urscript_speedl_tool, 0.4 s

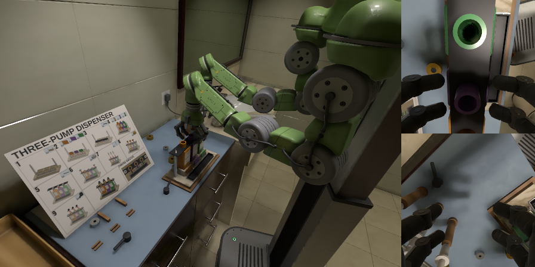R 52 467 965, 0 100 0, 39 0 -92, 60, tips 18 -38 146, 18 38 146, -18 38 146, -18 -38 147. L -3 493 740, 0 100 0, 88 0 -48, 49, tips 19 33 132, 18 -33 131, -18 -32 131, -18 32 132. Base. Camera 650, 4 52 85, 100 -8 0

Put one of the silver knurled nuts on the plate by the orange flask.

speedl(in_tool([0.000, 0.000, 0.000, 0.00, 0.00, 0.00]), a=5) # right
rq_move(134) # right
set_thumb([0.000, 0.000, 0.000]) # right
set_index([0.000, 0.000, 0.000]) # right
set_middle([0.000, 0.000, 0.000]) # right
set_ring([0.000, 0.000, 0.000]) # right
speedl(in_tool([-0.001, 0.000, -0.101, 0.00, 0.00, 0.00]), a=5) # left
rq_move(154) # left
set_thumb([0.000, 0.000, 0.000]) # left
set_index([0.000, 0.000, 0.000]) # left
set_middle([0.000, 0.000, 0.000]) # left
set_ring([0.000, 0.000, 0.000]) # left
set_base([0.000, 0.000, 0.000])
